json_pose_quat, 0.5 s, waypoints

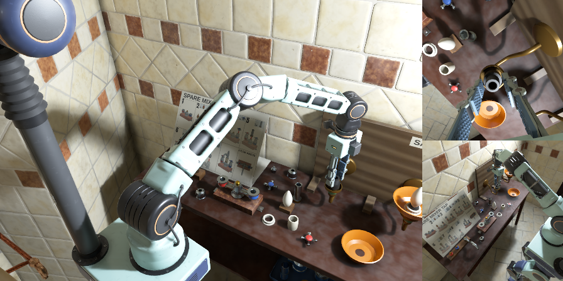R 627 -213 175, -1 0 -100, 97 -24 -1, 40. Camera -255 -458 991, 59 53 -61, 64 -77 -6
{"arm": {"position": [0.627, -0.213, 0.175], "rotation": [0.002, -0.787, -0.617, 0.005], "gripper": 0.040}}

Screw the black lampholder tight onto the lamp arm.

{"arm": {"position": [0.626, -0.213, 0.173], "rotation": [0.005, -0.410, -0.912, 0.004]}}
